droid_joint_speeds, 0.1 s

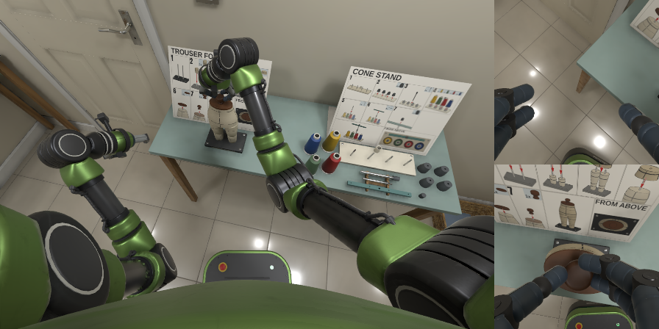R joints -27 35 93 28 -92 117, 643 98 1039, 36 1 -93, 3 -100 0, 15, tips 0 -17 144, 12 10 144, -12 19 146. L joints 34 0 134 46 -105 94, 471 379 990, 45 21 -87, 42 -91 -1, 82, tips 0 50 145, 12 -49 146, -12 -49 147. Torso joints 609. Base. Camera 97 2 1595, 46 0 -89, 1 -100 0

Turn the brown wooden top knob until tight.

[-0.14, -0.01, 0.03, -0.51, 0.20, 0.54, 1.00, 0.000, 0.000, 0.000, 0.000, 0.000, 0.000, 0.000, 0.000, 0.000, 0.00, 0.00, 0.00, 0.00, 0.00, 0.00, 0.35, 0.000, 0.000, 0.000, 0.000, 0.000, 0.000, 0.000, 0.000, 0.000, 0.000, 0.000, 0.000, 0.00]
